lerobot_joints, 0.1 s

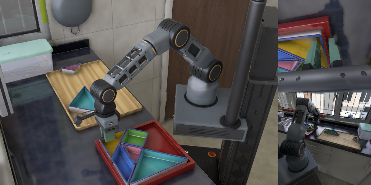R joints -46 38 79 6 62 8, 420 403 44, -5 7 -100, 59 -80 -9, 21. Torso joints 390. Base. Camera 199 1226 827, 11 -81 -57, -99 -13 1
{"j1.pos": -46.5, "j2.pos": 38.4, "j3.pos": 79.4, "j4.pos": 5.8, "j5.pos": 61.5, "j6.pos": 7.6, "grip.pos": 22, "t1.pos": 389.7, "forward.pos": 0.0, "left.pos": 0.0, "turn_left.pos": 0.0}

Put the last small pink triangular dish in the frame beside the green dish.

{"j1.pos": -46.5, "j2.pos": 37.9, "j3.pos": 79.1, "j4.pos": 5.7, "j5.pos": 62.3, "j6.pos": 7.7, "grip.pos": 22, "t1.pos": 389.8, "forward.pos": 0.1, "left.pos": 0.0, "turn_left.pos": 0.0}
